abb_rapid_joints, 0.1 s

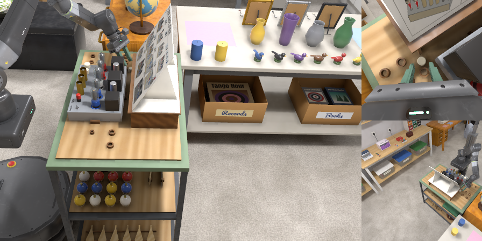R joints -51 54 78 -40 50 107, 566 366 61, 44 -24 -87, -48 -87 0, 38. Torso joints 429. Base. Camera 713 -1134 1068, 7 73 -68, 100 -3 7
MoveAbsJ [-50.6,54.0,77.9,-40.0,49.6,106.6], vmax, fine, tool0;
g_MoveTo 37.6;
Set_torso [428.8];
Set_base [0.0,0.0,0.0];

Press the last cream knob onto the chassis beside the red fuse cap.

MoveAbsJ [-50.2,54.6,77.7,-40.3,49.1,106.7], vmax, fine, tool0;
